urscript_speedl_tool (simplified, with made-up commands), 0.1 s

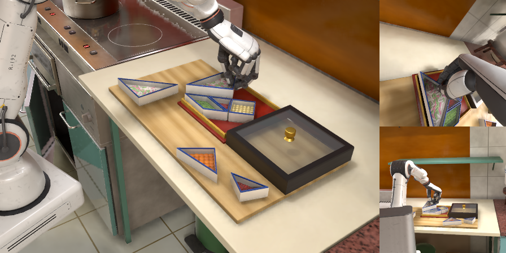R 133 624 1071, -6 100 3, 98 6 -19, 0, tips 21 57 175, 33 76 177, 7 76 177, -14 61 79, -31 60 72. Base. Camera 709, 0 59 81, 100 -1 0

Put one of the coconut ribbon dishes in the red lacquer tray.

speedl(in_tool([-0.006, 0.004, 0.042, 0.00, 0.00, 0.00]), a=5)
rq_move(255)
set_thumb([0.000, 0.000, 0.000])
set_index([0.000, 0.000, 0.000])
set_middle([0.000, 0.000, 0.000])
set_ring([0.000, 0.000, 0.000])
set_little([0.000, 0.000, 0.000])
set_base([0.000, 0.000, 0.00])
